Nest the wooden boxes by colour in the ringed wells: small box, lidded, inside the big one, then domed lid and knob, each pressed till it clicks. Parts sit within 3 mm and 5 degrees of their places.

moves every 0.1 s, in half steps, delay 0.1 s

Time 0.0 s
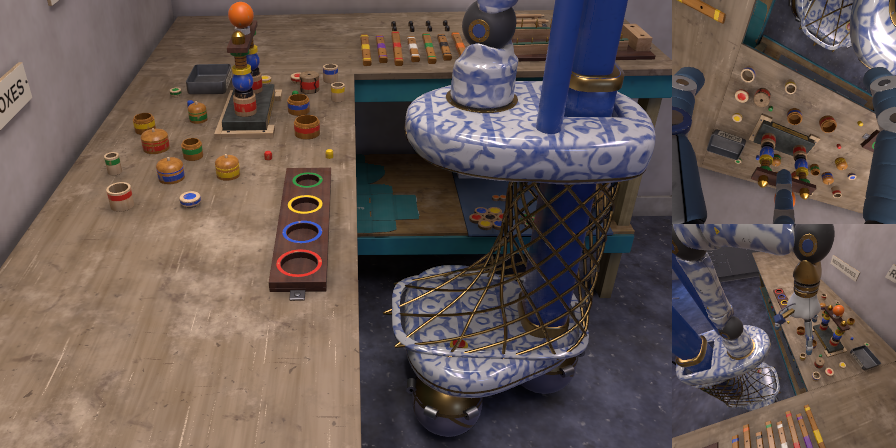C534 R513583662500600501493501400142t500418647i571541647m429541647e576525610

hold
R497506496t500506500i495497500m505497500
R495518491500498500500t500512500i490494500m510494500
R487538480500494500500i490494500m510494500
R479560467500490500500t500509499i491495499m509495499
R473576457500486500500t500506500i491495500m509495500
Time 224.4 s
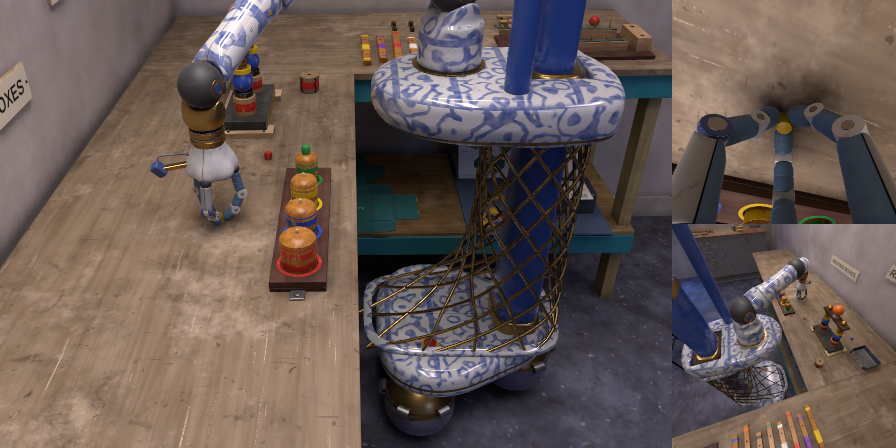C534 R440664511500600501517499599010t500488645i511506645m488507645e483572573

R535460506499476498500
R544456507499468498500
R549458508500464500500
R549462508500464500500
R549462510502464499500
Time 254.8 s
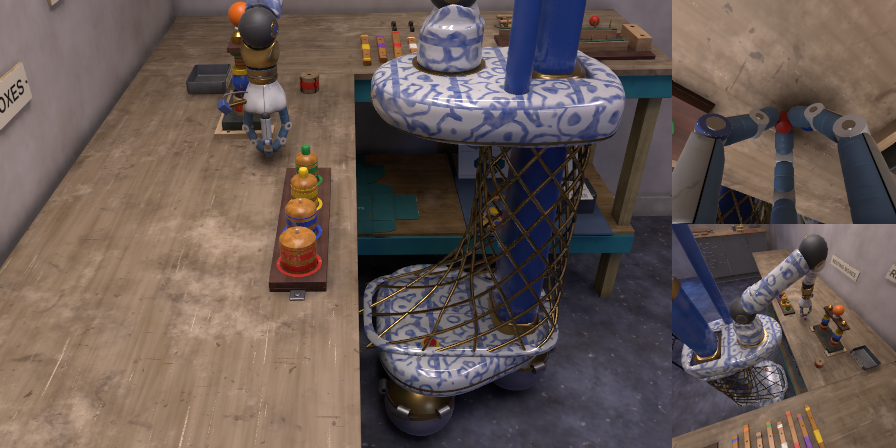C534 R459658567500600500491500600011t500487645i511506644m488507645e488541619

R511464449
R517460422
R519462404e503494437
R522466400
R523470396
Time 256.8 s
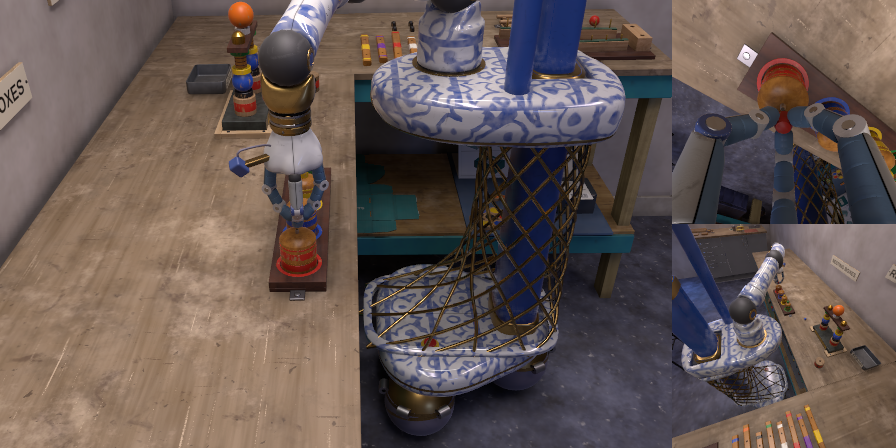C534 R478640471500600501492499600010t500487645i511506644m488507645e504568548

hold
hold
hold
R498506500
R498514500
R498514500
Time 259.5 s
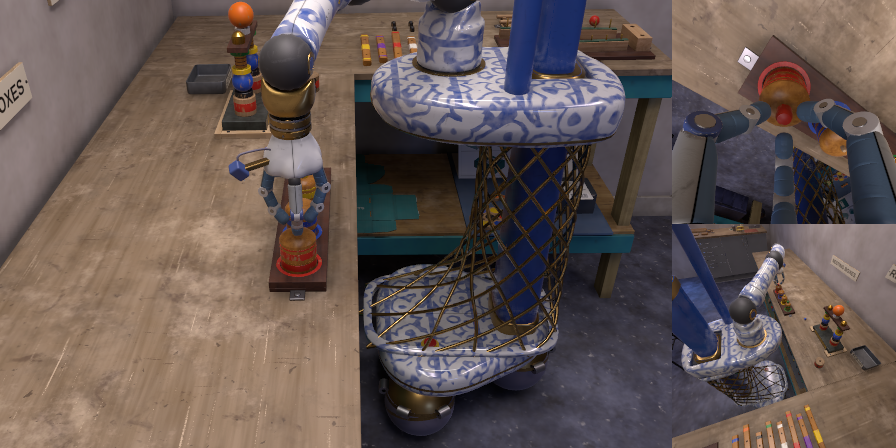C534 R478640471500600500492500600029t500478646i519511646m480511647e504568548

hold
hold
Rt500502500i499499500m503499500
Rt500504500i497498500m505498500
Rt500504500m505497500
Rt500504501i497498501m505497500
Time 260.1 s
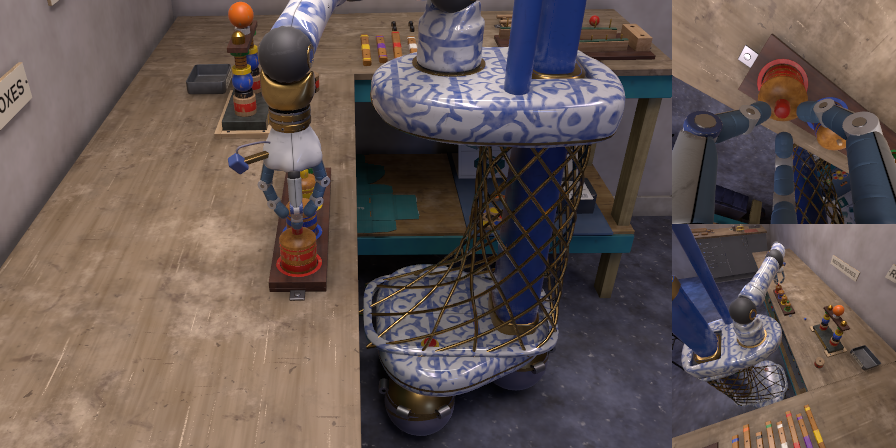C534 R477639472500600500492500600025t500480646i518510646m483510647e504567548

Rt500504501i497498501m505497500
Rt500505500i496498500m505497500
Rt500506500i495497500m505497500
Rt500506500i495497500m505497500
Rt500505500i495497500m505497500
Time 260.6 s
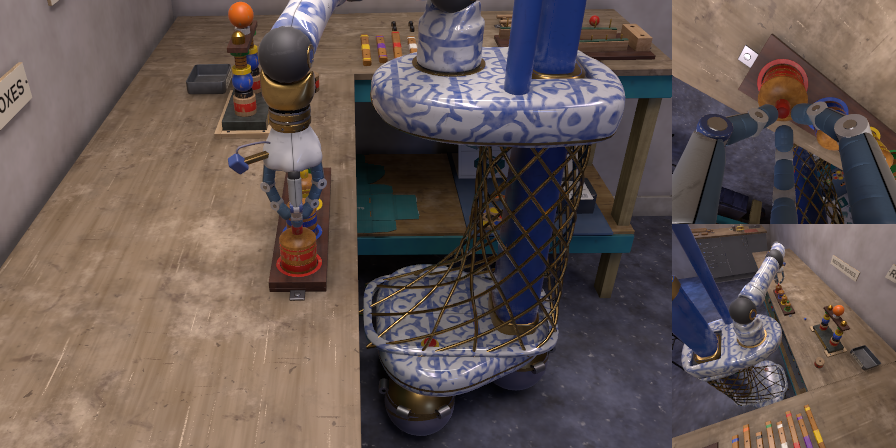C534 R477639472500600500492500600011t500487647i513507647m490506647e504567548

Rt500506500i495497500m505497500
Rt500506499i495497499m505497499
Ri495497499
Rm504497498
R500504500t500505498i494497497m507496497
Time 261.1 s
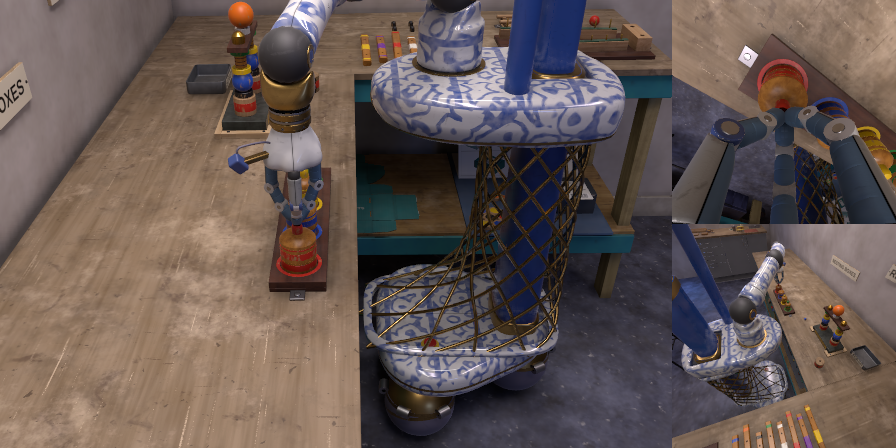C534 R477639472500600500492500600000t500493647i508504647m494504648e504567548

R500508500
R500512500
R500514500m507496496
R500518500t500507496i492495495m510494494
R500522500
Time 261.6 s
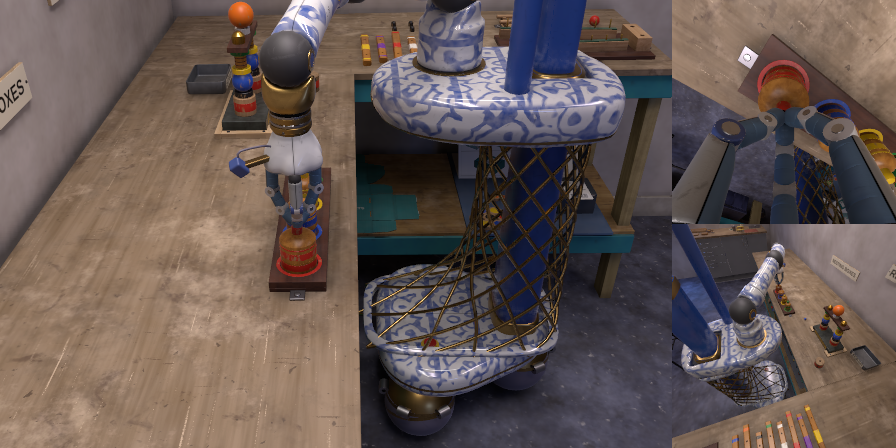C534 R478640471500600500492500600000t500493647i507504647m494504648e503568548

R500522500
hold
hold
R500504500
R500488500m509494495
R500486500t500502498i496498497m504497496
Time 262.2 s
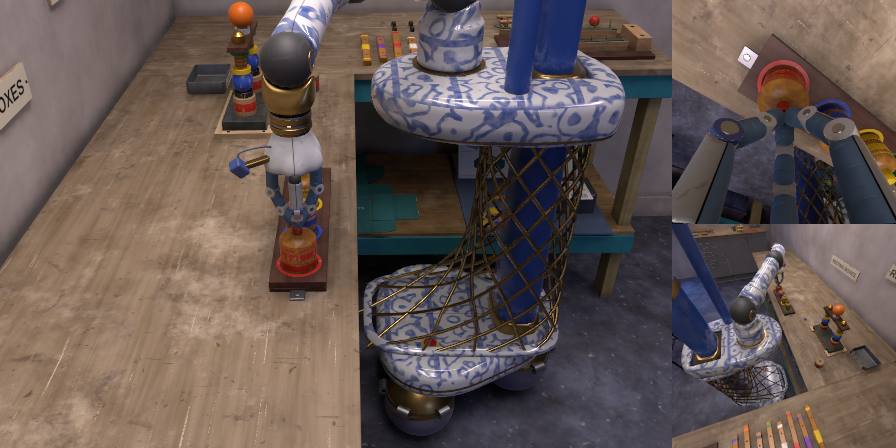C534 R478640471500600500492500600000t500493647i507504647m495504647e504568548

Rt500491499i506504499m493503498
Rt500485500i512507500m486507499
Rt500486500i512508500m486508500
hold
hold
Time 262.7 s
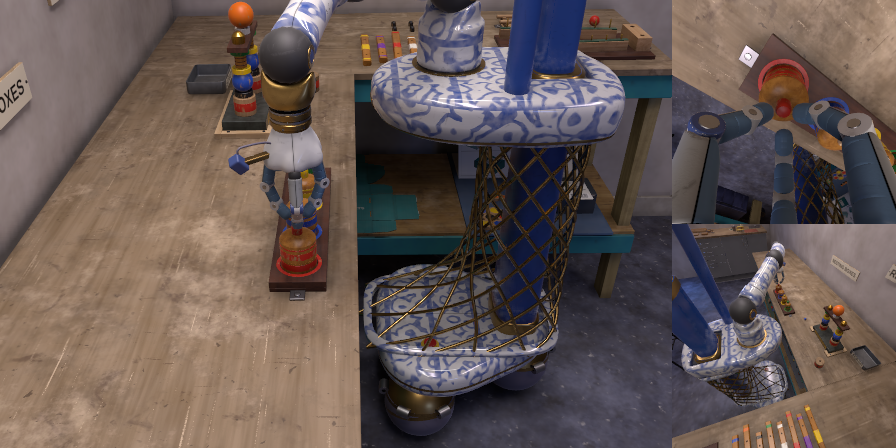C534 R478639471500600500492500600027t500478646i518511646m482510646e504568548

hold
hold
R500508502
R500518500
R500524500
R500522500
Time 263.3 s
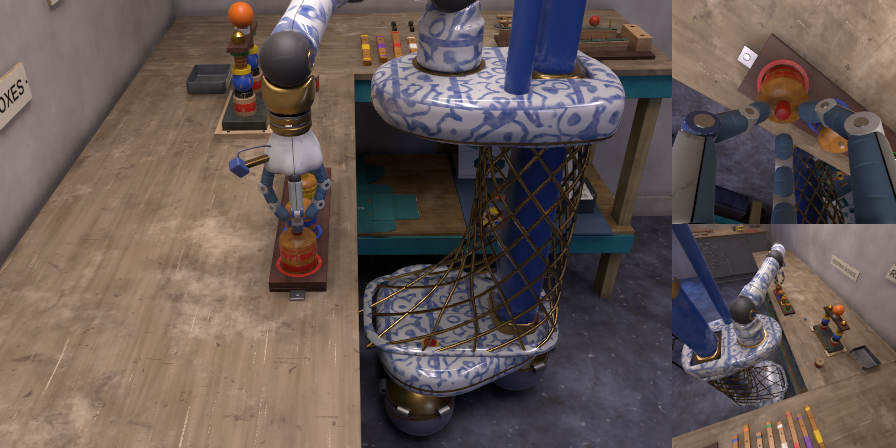C534 R478642471500600500492500600030t500477646i520512646m480512646e503569548

hold
R500502500
Rt500502500i499499500m502499500
Rt500508500i494496500m507496500
Rt500511500i491494500m510494500
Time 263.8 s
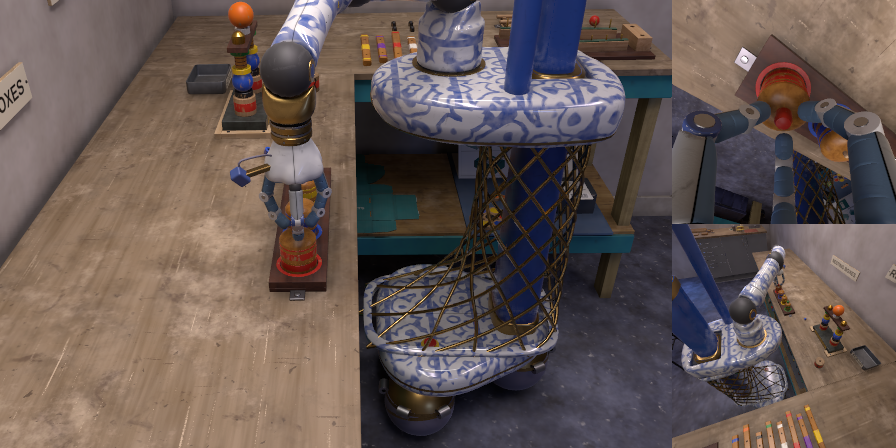C534 R478644471500600500492500600029t500478646i519512646m480511646e503570548

Rt500503500i497498500m503498500
Rt500505497i493496496m507496496
Rt500510494i486492491m514492491
R500498502t500513493i484491490m517491489
R500490502t500511494m515492490
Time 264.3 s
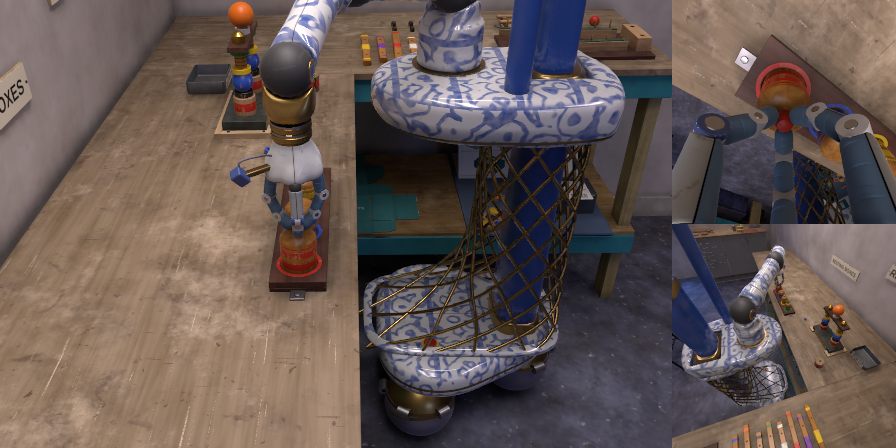C534 R478644471500600500492500600012t500486645i512507645m488507645e503570548

R500484500t500511494
R500488500i485492491m515491491
Rt500511494m515491490
Rt500513493i482490489m518490489
Rt500515491i480489486m520488486
R500500500t500516491i479488486m521488486
